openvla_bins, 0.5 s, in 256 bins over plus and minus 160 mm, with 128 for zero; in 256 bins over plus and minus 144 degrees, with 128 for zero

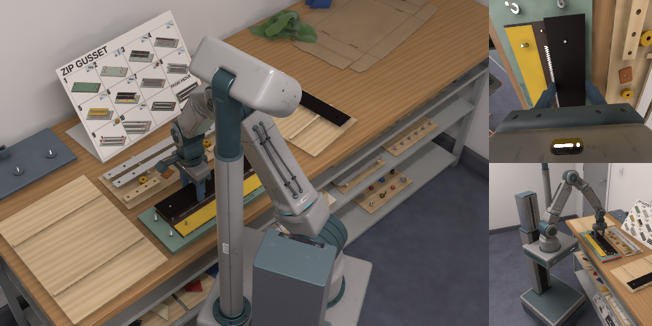R -141 72 1780, 0 69 73, -66 -55 52, 58. Base. Camera 1379, 0 -69 -72

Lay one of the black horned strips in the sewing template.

128 134 133 128 128 128 120 128 128 128
